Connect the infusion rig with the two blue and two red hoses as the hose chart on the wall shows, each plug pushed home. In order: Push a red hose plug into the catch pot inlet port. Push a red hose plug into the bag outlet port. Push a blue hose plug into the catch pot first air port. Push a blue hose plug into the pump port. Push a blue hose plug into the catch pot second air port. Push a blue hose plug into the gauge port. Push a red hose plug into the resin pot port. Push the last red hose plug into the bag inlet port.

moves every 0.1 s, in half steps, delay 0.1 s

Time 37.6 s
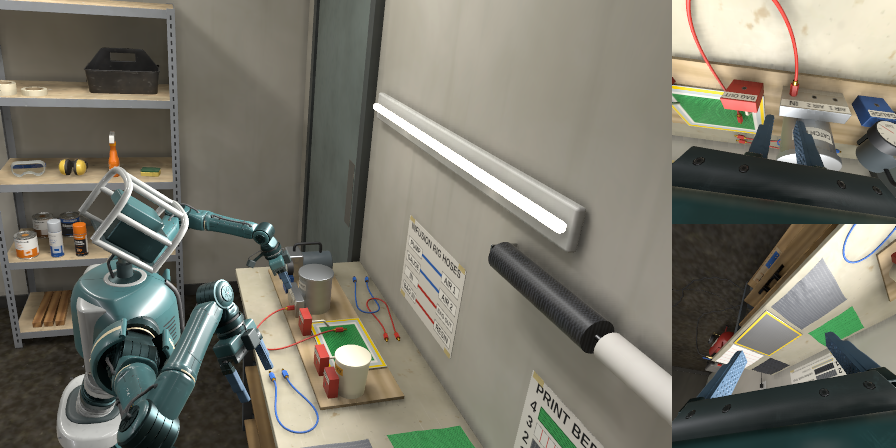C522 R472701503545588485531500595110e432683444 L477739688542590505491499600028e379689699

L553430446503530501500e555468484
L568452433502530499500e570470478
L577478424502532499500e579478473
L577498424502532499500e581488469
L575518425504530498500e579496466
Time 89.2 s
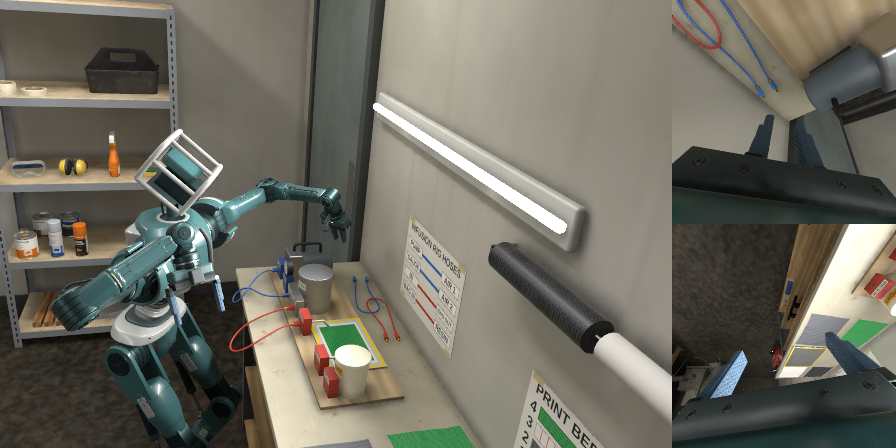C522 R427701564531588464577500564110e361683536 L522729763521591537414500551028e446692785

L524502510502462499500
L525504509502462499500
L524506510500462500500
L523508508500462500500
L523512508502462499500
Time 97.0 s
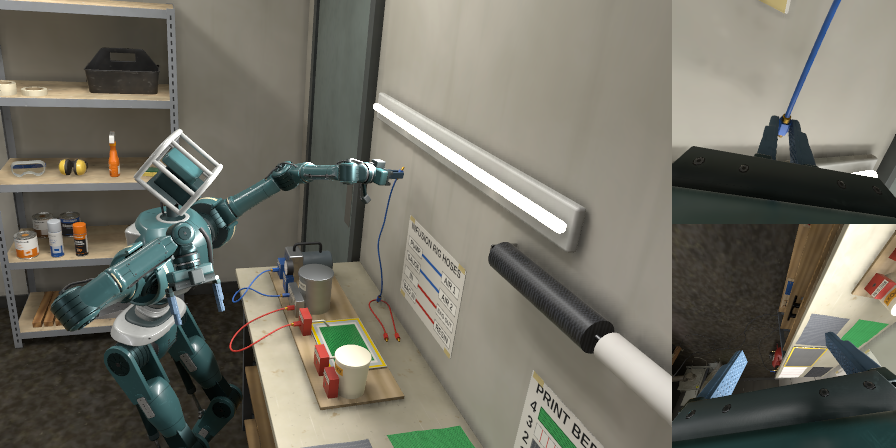C522 R427701564531588463577500564110e361683536 L562641707582513555444500583015e466657728

L500488500
L500488500
L500490500
L498490501
L500492500
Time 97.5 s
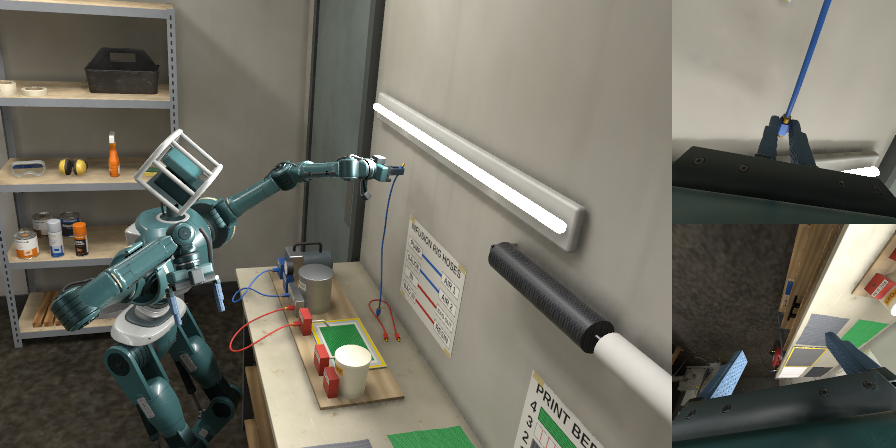C522 R427701564531588463577500564110e361683536 L562638707582513555444500583015e466656727

L500492500
hold
L500496500
L500496500498500501500
hold
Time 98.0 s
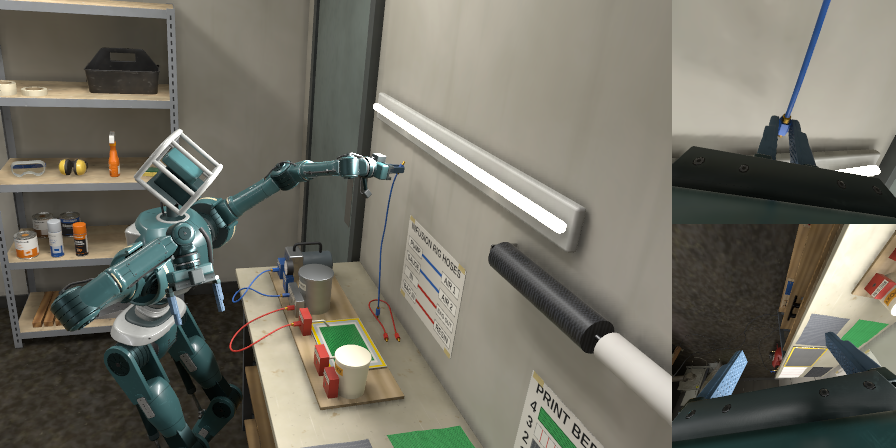C522 R427701564531588463577500564110e361683536 L562637707582513555444500583015e466656726

L500496500
L500492500e493492495
L498490501
L498490501
L500492500
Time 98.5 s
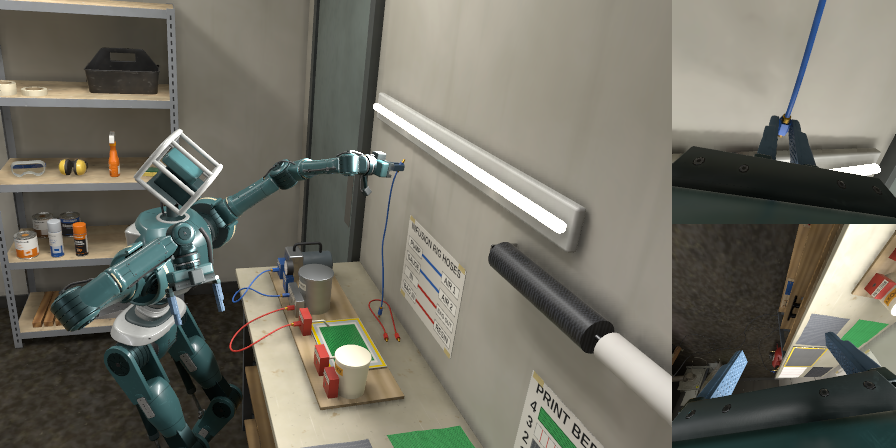C522 R427701564531588464577500564110e361683536 L562635707582513555444500583015e465654725

L502492499
hold
hold
L500500500
hold
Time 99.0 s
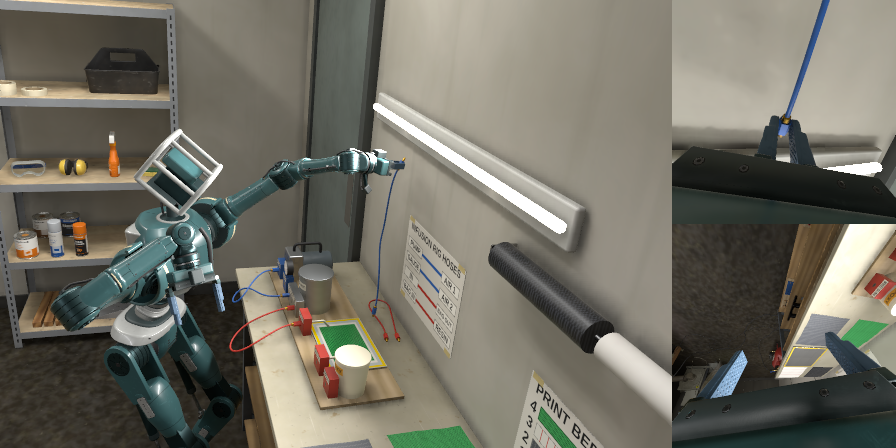C522 R427701564531588463577500564110e361683536 L562634707582513555444500583015e465654724

hold
L501492497500508500500
L503480496500518500500
L503480496500524500500
L502488495500524500500
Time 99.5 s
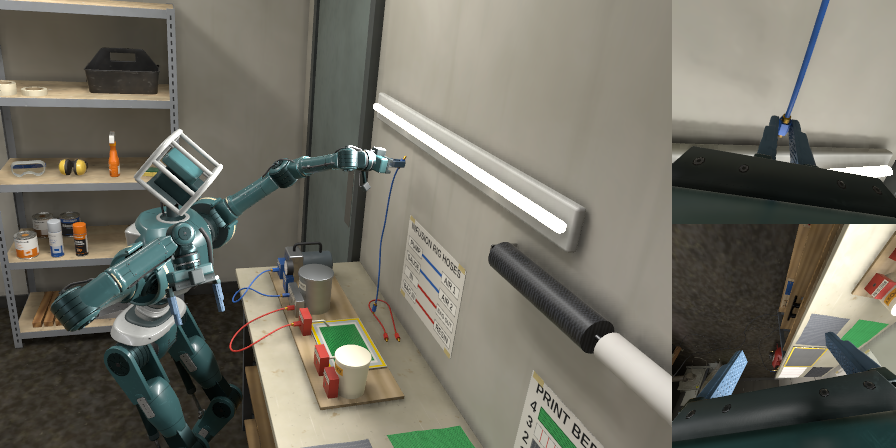C522 R427701564531588464577500564110e361683536 L563631706588514546453500588015e464653728

L501496490499524498500
L499498482499526498500
L498494476500526500500
L495486471500526500500
L494484464500526500500
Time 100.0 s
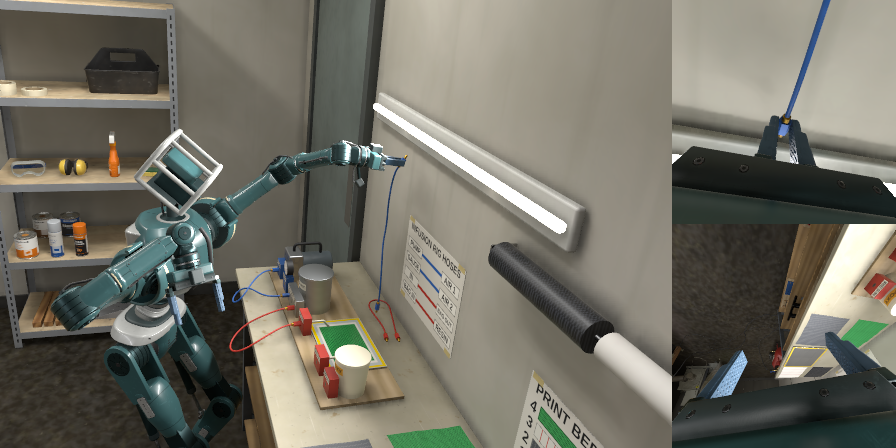C522 R427701564531588464577500564110e361683536 L562628700596513523477500597015e462654738

L491486459500526500500
L488484454500524500500e492494507
L486482446500524500500e492490498
L484486438500526500500
L483494432500528500500
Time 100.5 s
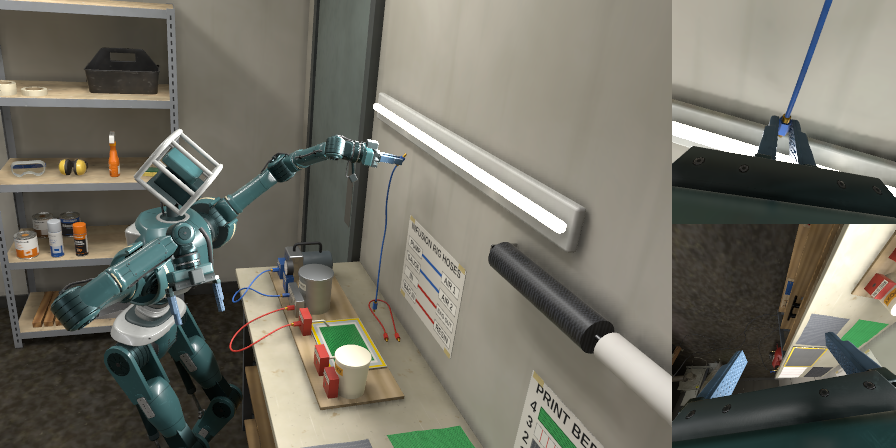C522 R427701564531588464577500564110e361683536 L559625688599513502497500600015e461653739

L483498432500526500500
L481500433500524500500
L480500431499526498500
L480500431499526498500e502498492
L481498433500526500500
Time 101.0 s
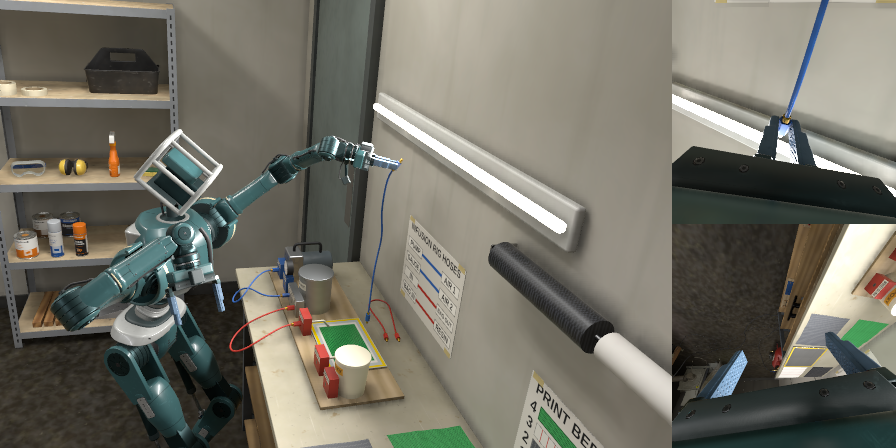C522 R427701564531588463577500564110e361683536 L553625668596513477523500597015e462654737

L481498435502524499500
L483500443500524500500
L485500447500526500500
L486498453500526500500
L486500458500526500500
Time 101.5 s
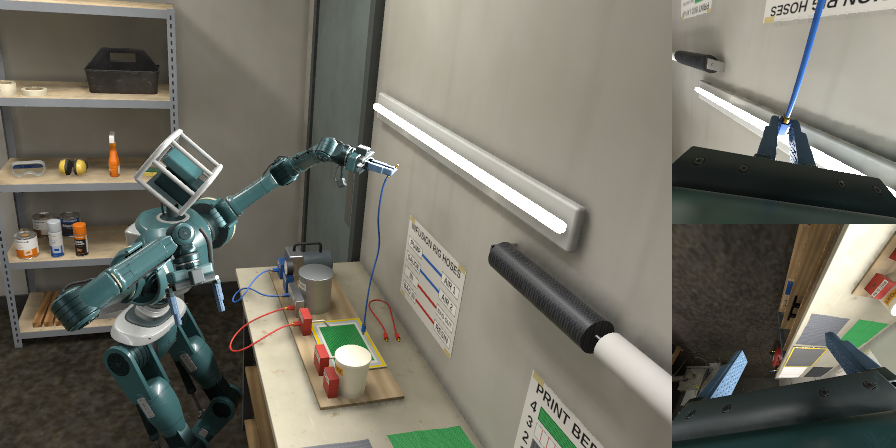C522 R427701564531588463577500564110e361683536 L548625655590513458543500590015e464655734

L490500465500526500500
L492500473499526498500e505508502
L491490480499526498500e504506500
L491476484500526500500
L493476488500520500500
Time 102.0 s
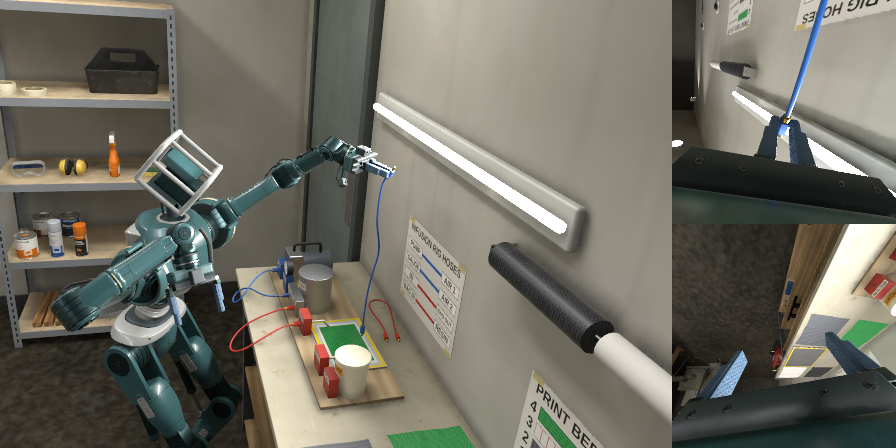C522 R427701564531588464577500564110e361683536 L546622648577513438562500578015e466657733

L497488495
hold
hold
L500500500
B500499501
